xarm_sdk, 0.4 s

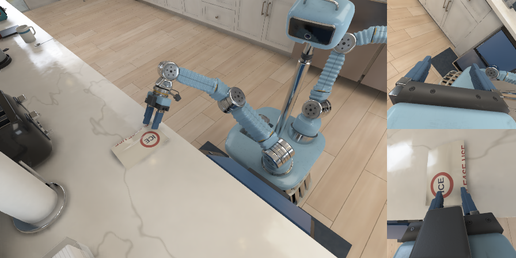R -341 -587 951, 12 -69 -72, -99 -7 -10, 44. L 381 294 964, 35 -73 -59, -74 -60 30, 94. Camera 224 -837 1591, -49 41 -76, 71 70 -8
right.set_servo_cartesian([-340.8, -587.0, 950.8, -171.8, -43.6, -91.6])
right.set_gripper_position(402)
left.set_servo_cartesian([380.6, 294.2, 964.1, 153.3, -48.5, -30.5])
left.set_gripper_position(850)

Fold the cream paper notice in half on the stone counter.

right.set_servo_cartesian([-363.9, -604.2, 952.7, -178.1, -41.4, -103.4])
right.set_gripper_position(0)
left.set_servo_cartesian([380.6, 293.9, 964.0, 153.3, -48.4, -30.6])
